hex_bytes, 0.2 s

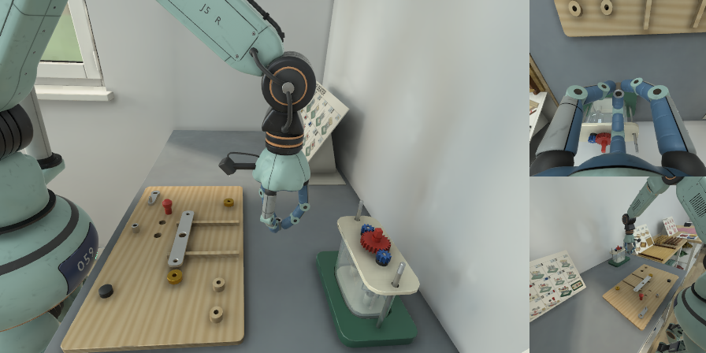R 37 329 411, 0 100 0, 46 0 89, 11, tips 0 -12 146, 12 7 146, -12 7 146. Base. Camera 492, 2 49 87, 100 -4 0

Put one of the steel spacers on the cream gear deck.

66199973D7F88017ECFFF800800800800800800800800800800800800
